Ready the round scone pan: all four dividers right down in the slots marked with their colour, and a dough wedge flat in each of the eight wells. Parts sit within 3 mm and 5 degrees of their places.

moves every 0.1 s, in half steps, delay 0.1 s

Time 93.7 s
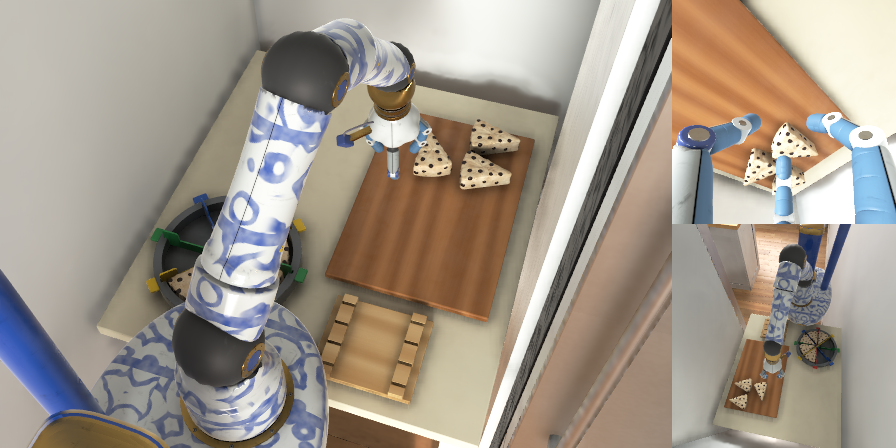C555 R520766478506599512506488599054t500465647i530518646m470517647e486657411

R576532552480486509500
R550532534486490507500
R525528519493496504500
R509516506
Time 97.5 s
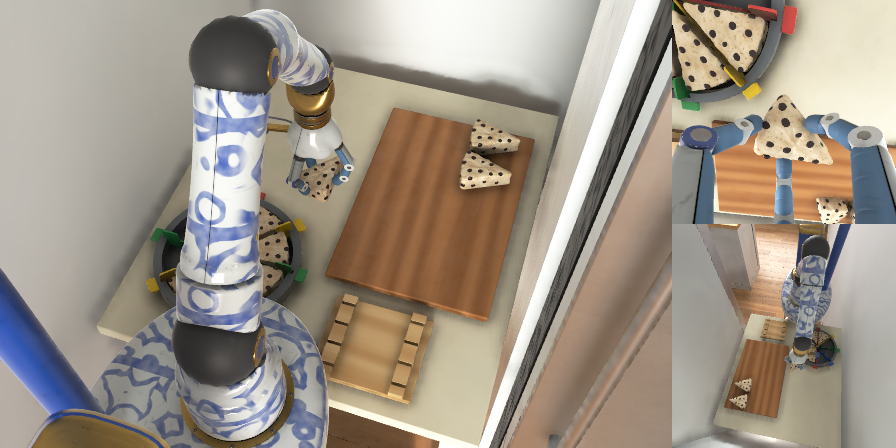C555 R473765462501600500570499571050t500467646i529516646m472516646e460644405

R386498449498544501500
R386500449498544501500
R386502449498544501500
R383504449498544501500
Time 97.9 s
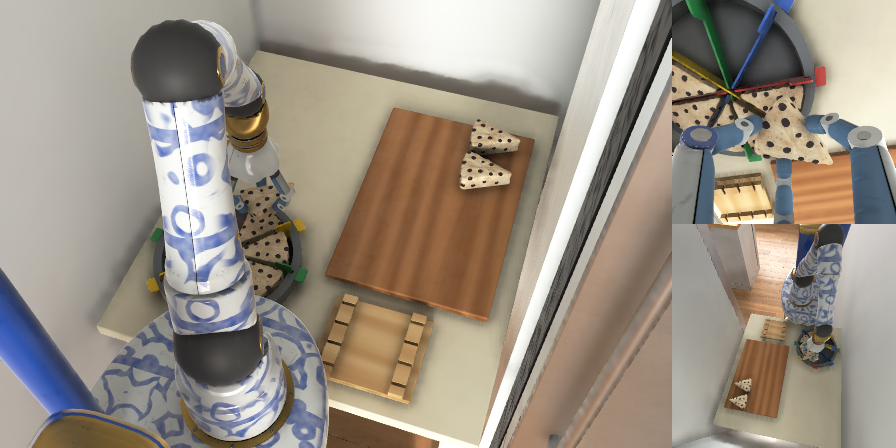C555 R448765450501600500589499545050t500467646i528516646m472516646e448640398

R386506449500544500500i495495499m506497499
R393510452500542500500
R403514457498538501500
R424516467498530501500
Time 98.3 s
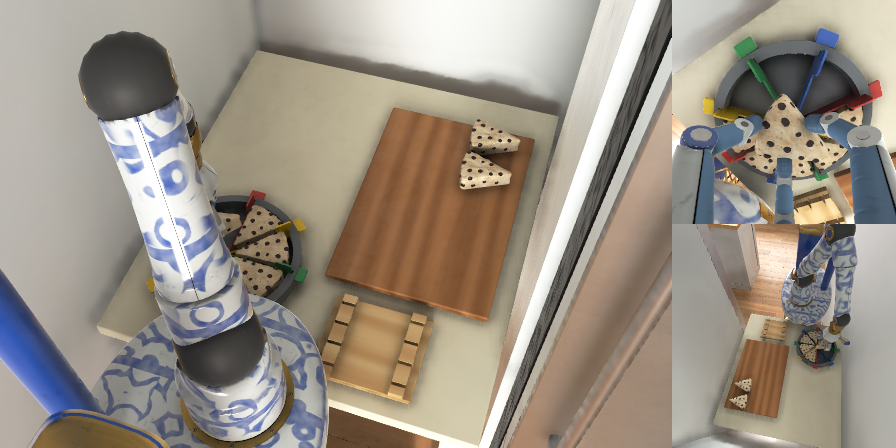C555 R427767440501600500598499519049t500467646i529516646m473516646e439639394

R452518479501518502500
R476514490501508502500
hold
hold
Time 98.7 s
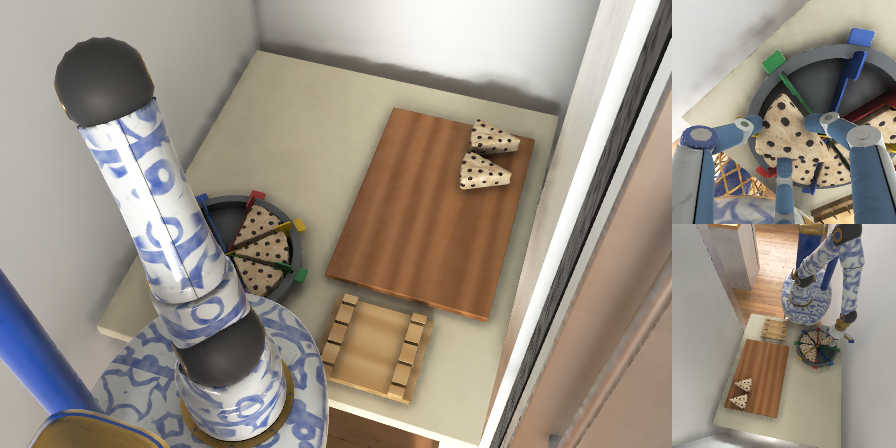C555 R418771436500600500600500507049t500467646i529515646m473516646e433640393

hold
R500512500501500502500i494496498m504496498
R497526499502500503500
R499536498
R500536500
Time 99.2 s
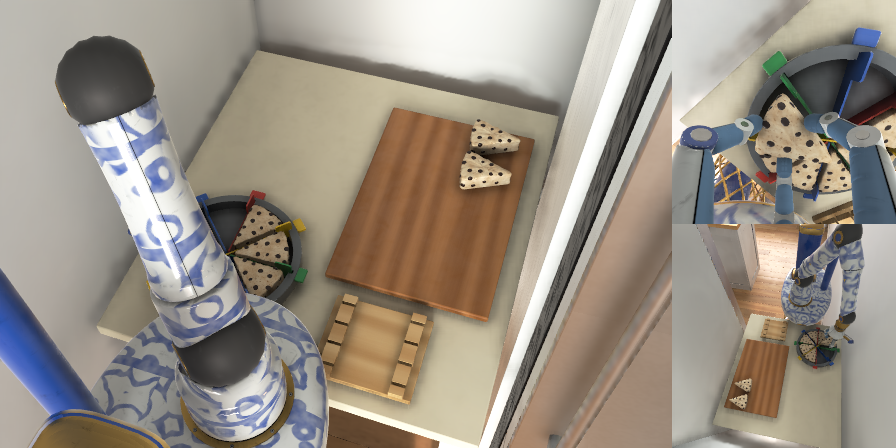C555 R418774436499600501600501507049t500467646i529515646m473516646e432641396

R500530500
R502520499
R502510499
hold
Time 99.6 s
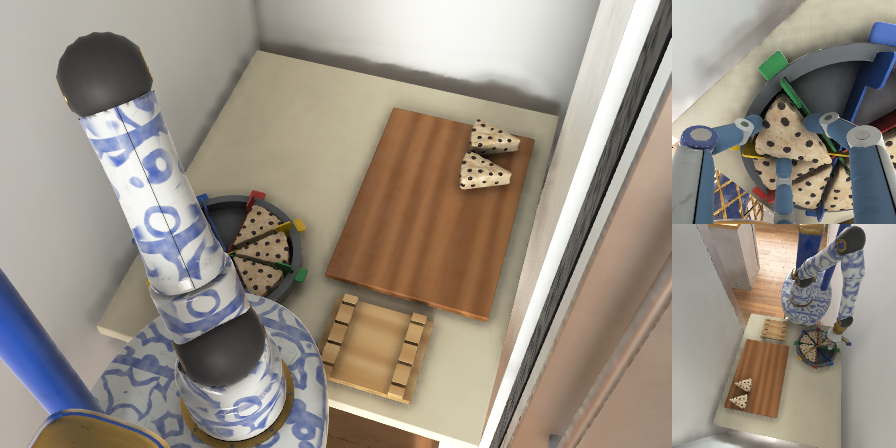C555 R418780436499600501600501507049t500467646i529515646m473516646e430645401

hold
R500498500502500499500
hold
hold
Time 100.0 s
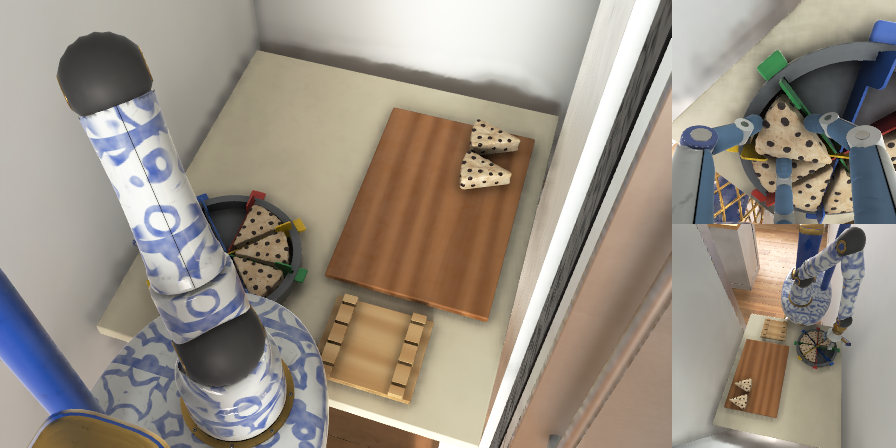C555 R418781436499600501600501507049t500467646i529515646m473516646e430645401

R500498500t500504499i496497499m503498499
R500496500t500501500i499499500m501499500
R500494500t500499500i501500500m499500500
R502490499t500499500i501501500m499501500
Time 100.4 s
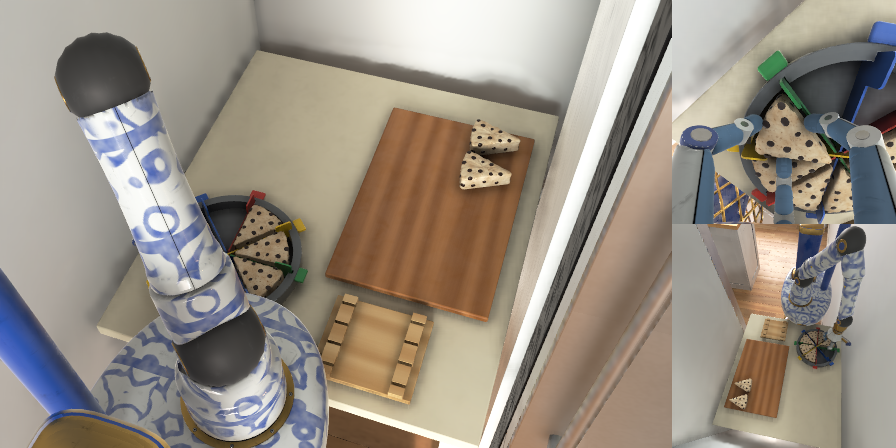C555 R418780436499600502600501507050t500467647i529516646m472516646e430645401

R502480499t500498500i502501500m498501500
R506468501501498502500t500498500m497502500
R530458509507490503500i502502500
R560456517511478502500t500499500
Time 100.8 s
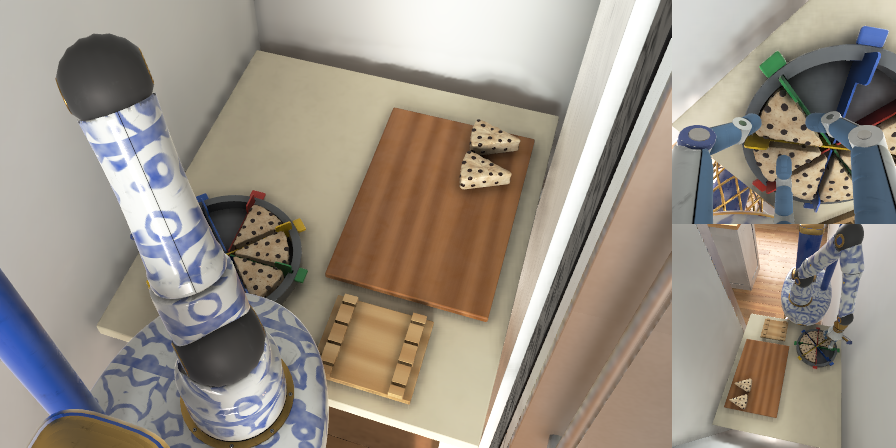C555 R420774437498600504599502510055t500464647i531517646m469518646e434641396

R590462526517466500500
R609472532521460498500
R617480534519458492500
R618486536518456488500
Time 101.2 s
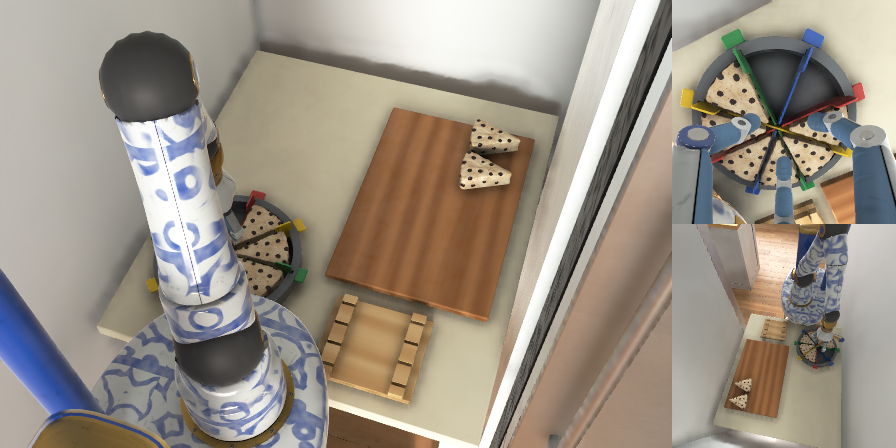C555 R439768443496599515594499533056t500464647i532518646m469518646e445637391

R617488537513456484500
R618490536509458482500
R620494537506458481500
R620496537504458481500
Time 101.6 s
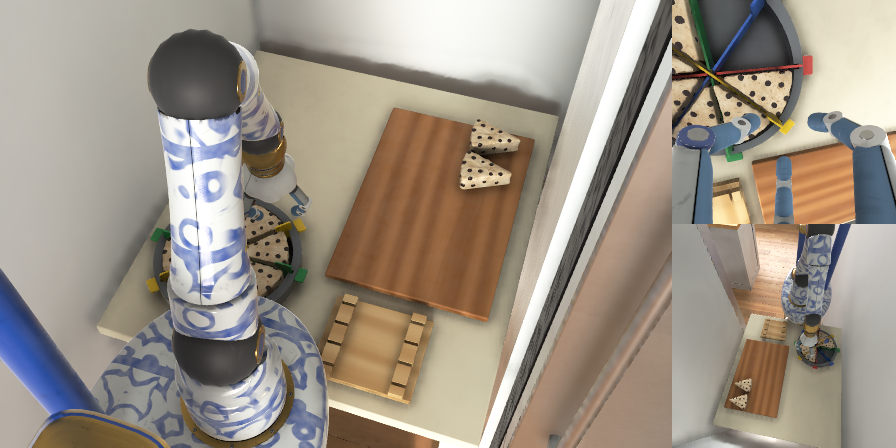C555 R468765453502597524575483564056t500464647i532518646m469518646e460637392

R620498537498458479500
R617498537496458481500
R618500538493458483500
R620500537492456484500
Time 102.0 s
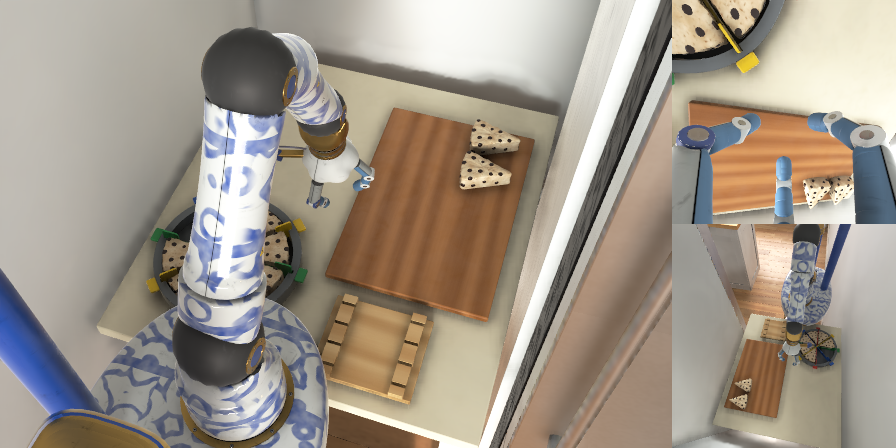C555 R491765460507597524552476582056t500464647i532518646m469518646e469640395

R620502537491456487500
R618504538488458489500
R619508540486458493500e580558525
R617510541485458496500e584570528
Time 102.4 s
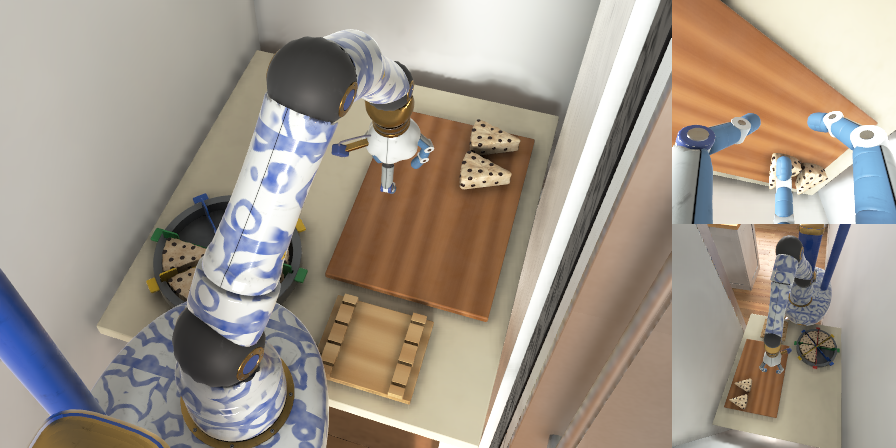C555 R517765469509598517521481596056t500464647i532518646m469518646e485648401

R619514540483456500500
R616518539482456502500
R605522537485462506500
R589526531487468506500
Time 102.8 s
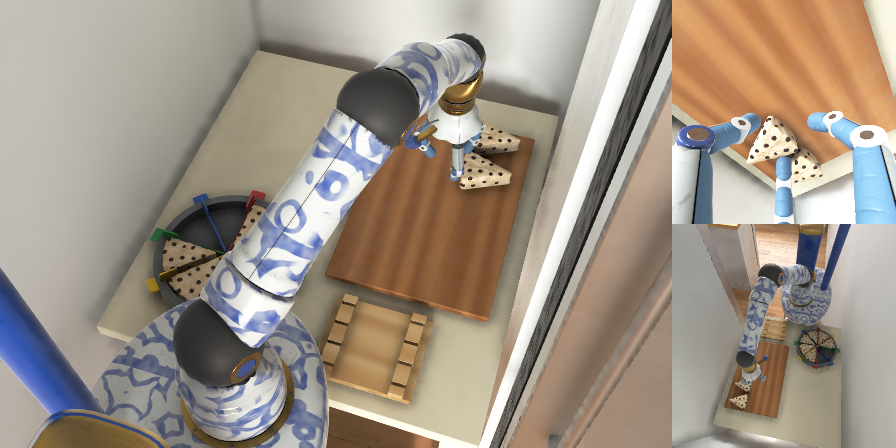C555 R545770478502600504486496599056t500464647i532518646m469518646e506673411

R558526521492478503500
R531524513496488501500
R510512508
R502504503
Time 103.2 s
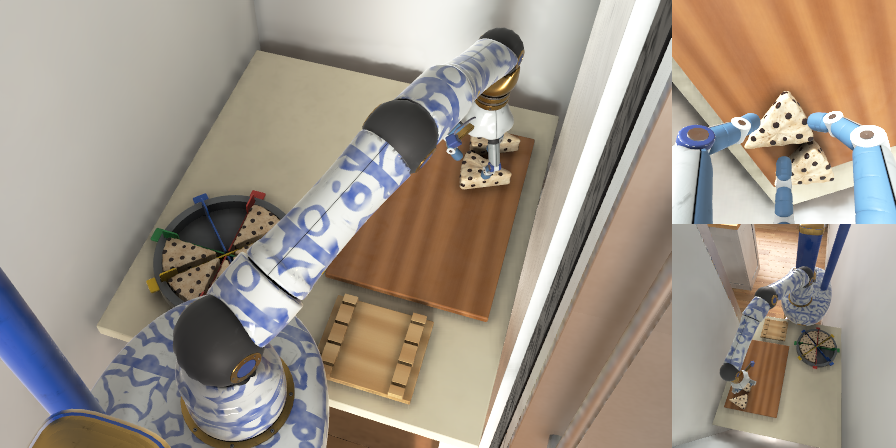C555 R553774480499600499475501597056t500464647i532518646m469518646e510687415

R500500500502500499500
hold
R499500503t500497500i502502500m497502500
R499508503t500496500i503502500
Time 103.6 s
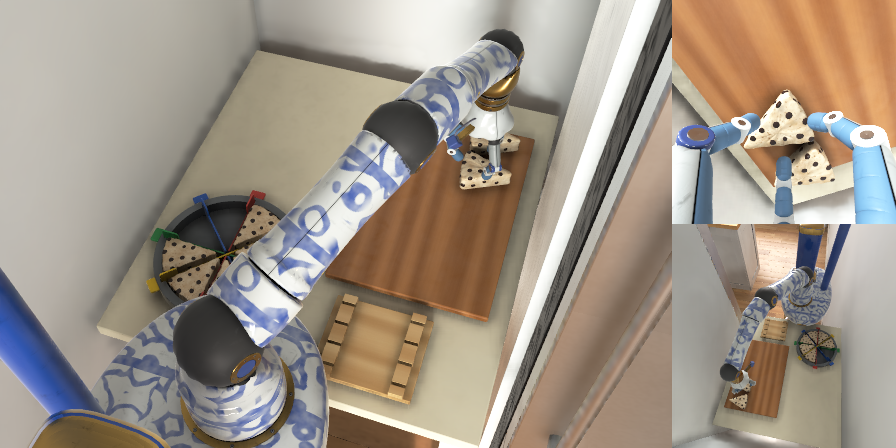C555 R553775481500600500475500597057t500463647i532518646m468518646e510688416

R498516504
R499522503
R499524503
R500520500
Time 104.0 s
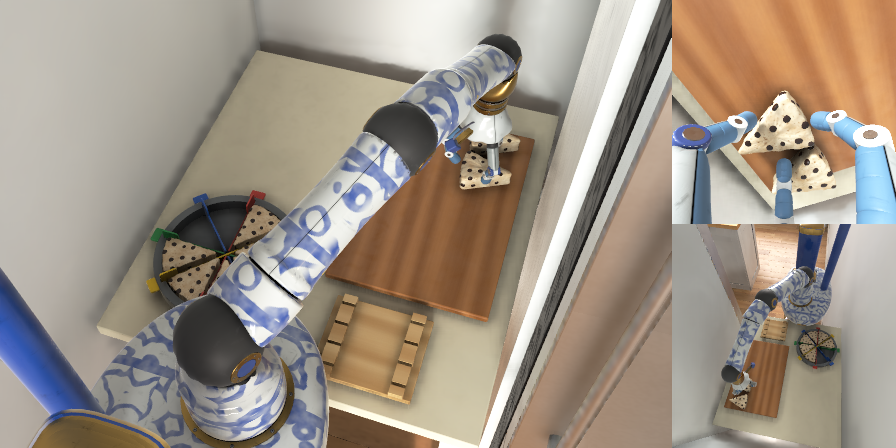C555 R553779481500600500475500597063t500460647i534520646m466520646e510691417

R500514500
R500508500
hold
hold
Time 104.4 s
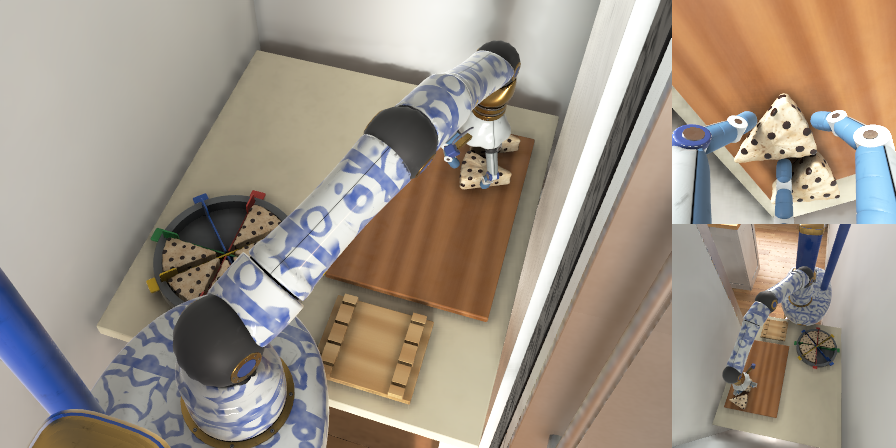C555 R553781481500600500475500597064t500460647i534520646m466520646e510692417

R500498500
R500498500500498500500
hold
Rt500506500i495497500m504497500
Rt500511500i490495500m509495500
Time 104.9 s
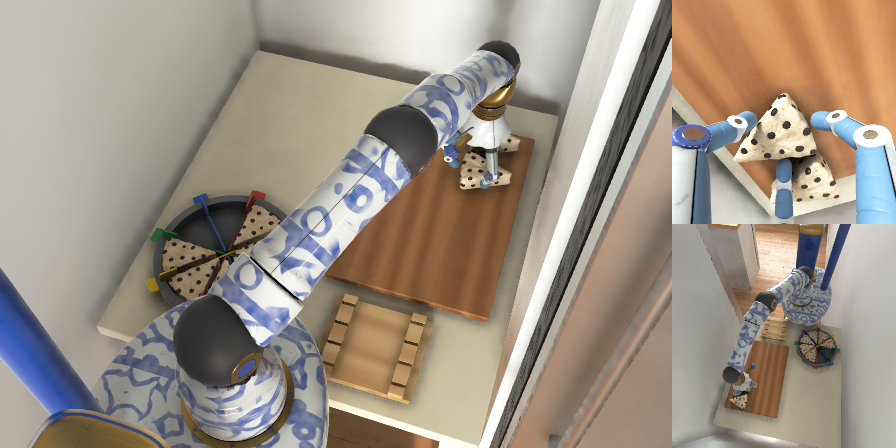C555 R553781481500600500474500597063t500460647i534520646m466520646e510692417

Rt500503499i496498499m503498499
Rt500504498i494496498m506496498
Rm506497498
Rt500507499i493495499m507496499
R500490500t500506499
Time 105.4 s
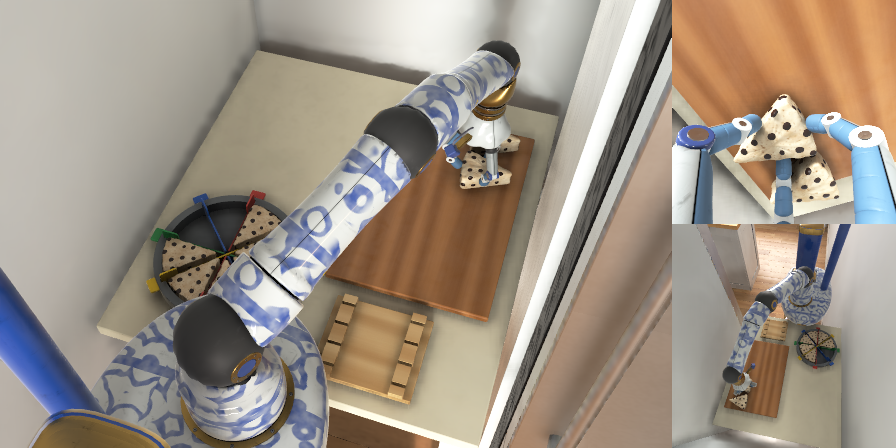C555 R553781481500600500474500597052t500466646i529517646m471517646e510692417

R500474500
R491458497500504500500i493496498
R474446494500508500500
R444448489500518500500
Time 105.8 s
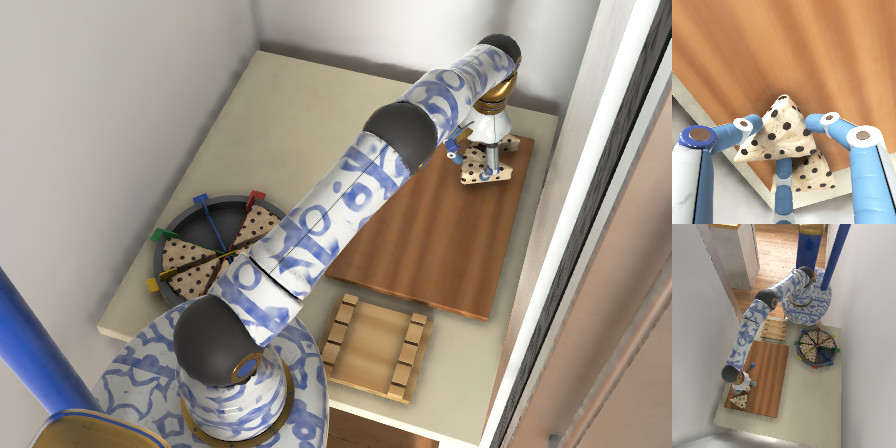C555 R552776481500600500475500597051t500466646i529517647m471516646e510689416

R408460483500528500500
R382472476500536500500
R374480474500538500500
R371486474498540501500
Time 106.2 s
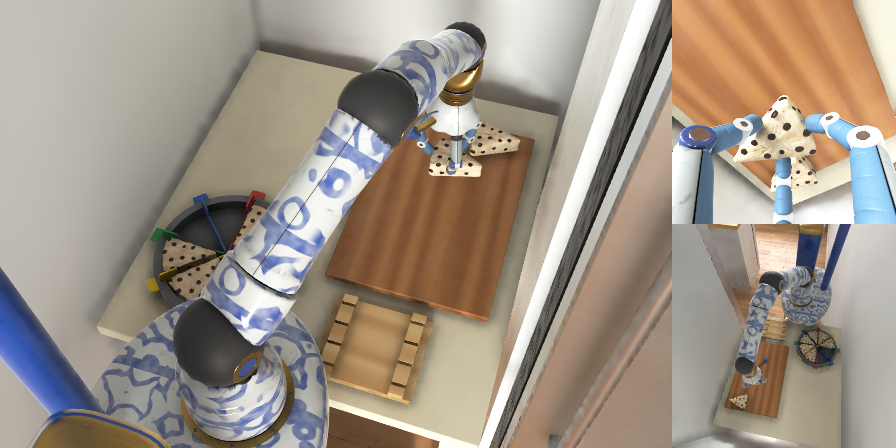C555 R531767477501600501498499600050t500467646i529517647m471516646e497664411

R371490474498540501500
R371492477498540501500
R371494477499540503500
R371496477499540503500
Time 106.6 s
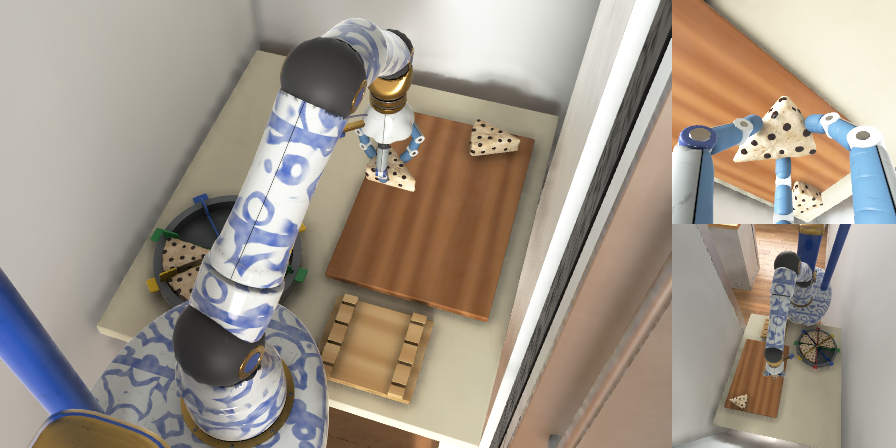C555 R507766472501600501524499597050t500467646i529517646m471516646e485655409

R372498476498540501500
R372500476498538501500
R372502476498538501500
R372504476498538501500
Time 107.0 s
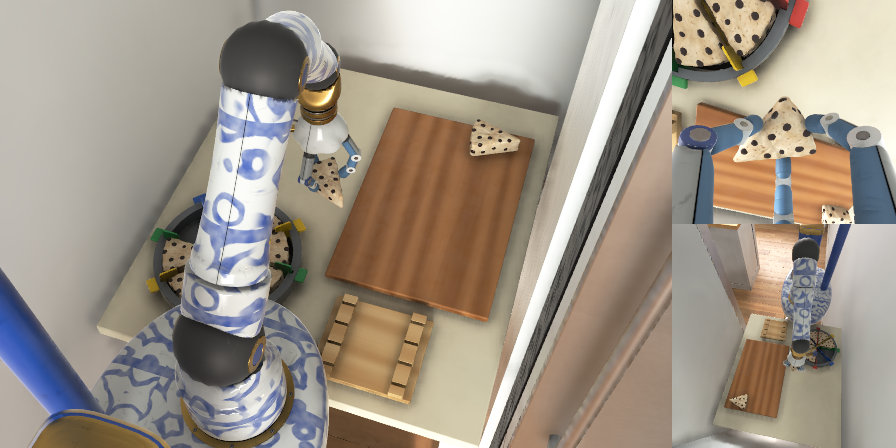C555 R475766466501600501554499584050t500467646i529517646m472516646e466646406

R372506476500540500500
R378510477500538500500
R389514479500536500500
R412518485498528501500i494495498m506498498
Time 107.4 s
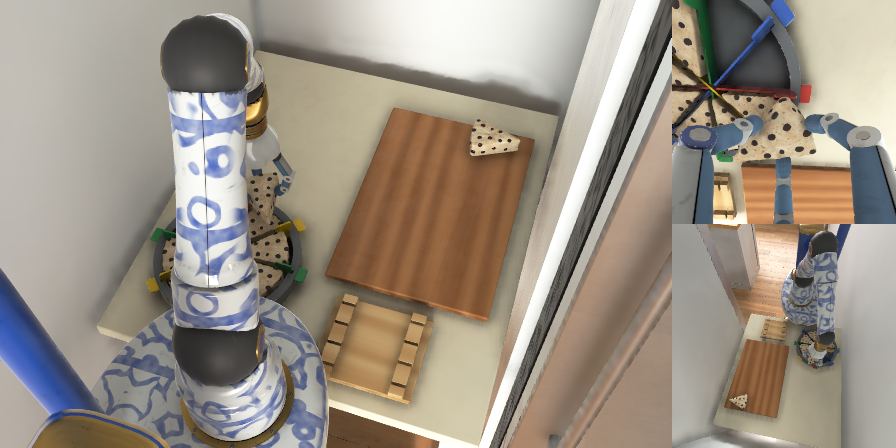C555 R448768460501600501576499565050t500467646i529517646m472516646e452644406

R443520491499518503500
R472514495501508502500
R491506497
hold
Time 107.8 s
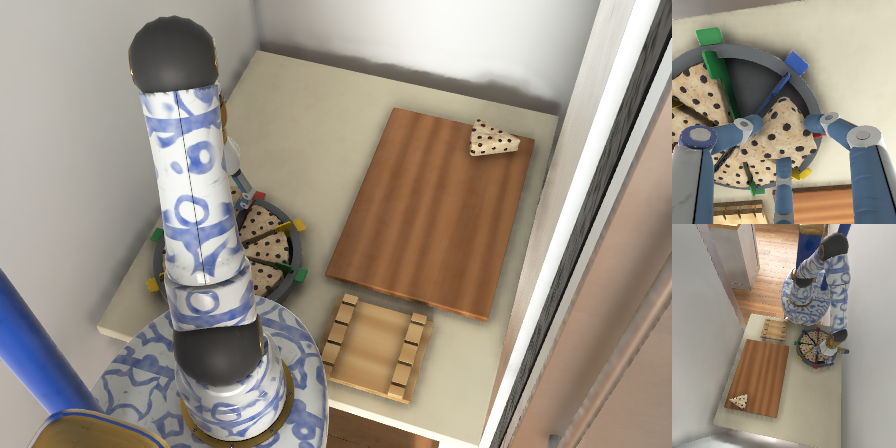C555 R437771458501600500583499556049t500467646i529516646m472516646e447645407

hold
hold
R502510503499500503500
R503524505
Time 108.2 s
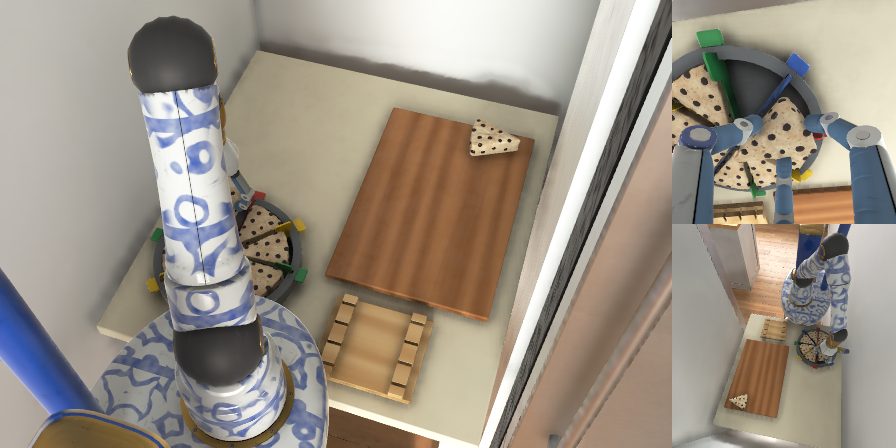C555 R437772458500600501583500556049t500467646i529516646m473516646e448646408

R502532503501500502500e509516523
R501532502
R502528499
R500520500
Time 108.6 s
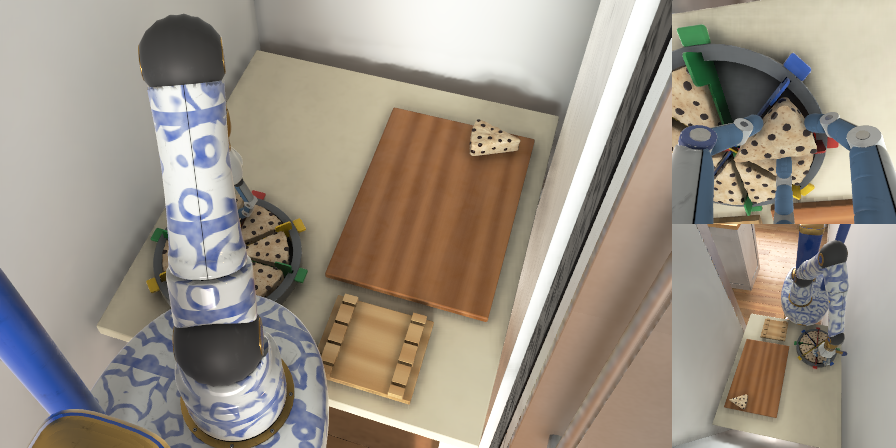C555 R437779459499600501583500556049t500467646i529516646m473516646e449649412

hold
hold
Rm504497499
R500500500
Rt500503499i495497498m503498499
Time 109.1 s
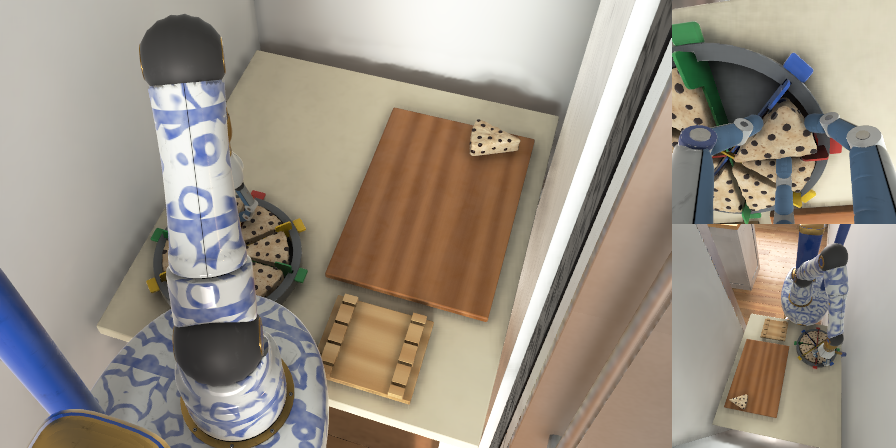C555 R437781459499600501583500556049t500467646i529516646m472516646e448650414

R500498500t500501500i498499500m501499500
R500496500t500499500i501500500m500501500
R500494500t500499500i501501500m499501500
R500490500t500498500i502501500m499502500
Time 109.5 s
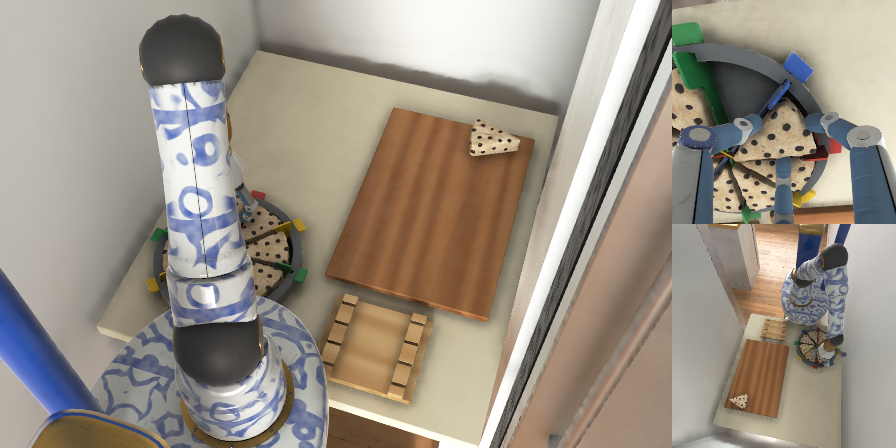C555 R437780459499600501583500556051t500466646i530516647m472516646e448650414

R502480499i502502500m497502500
R506468501t500498500
R533458509502492499500
R563454522503482498500i501501500m498501500
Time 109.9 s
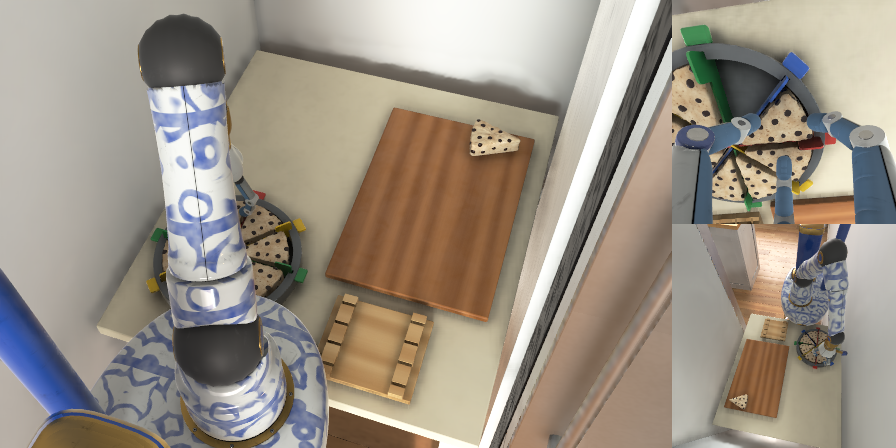C555 R438775459499600501582500557056t500464646i531518646m469518646e449648411

R591462530502472496500
R608472535504468495500
R615482538504466495500
R618488538504466495500
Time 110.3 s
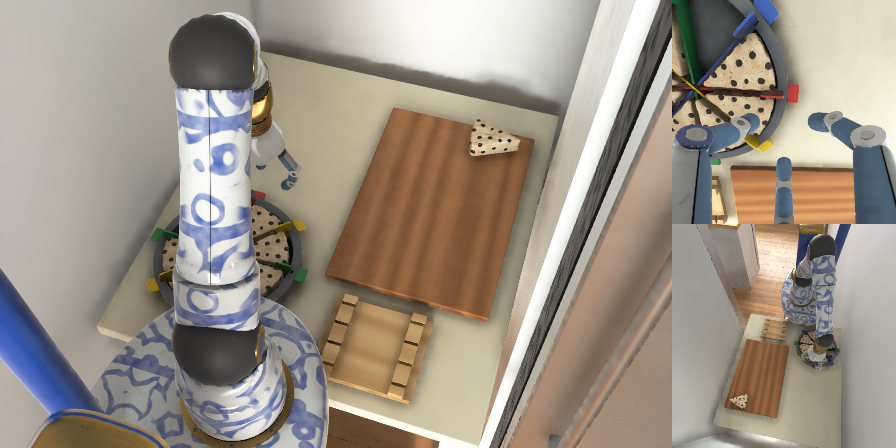C555 R459767466501600504569496573058t500463646i532518646m468519646e458645407

R618492538504466492500
R618494538504466492500
R615496538504466492500
R616498539504466492500
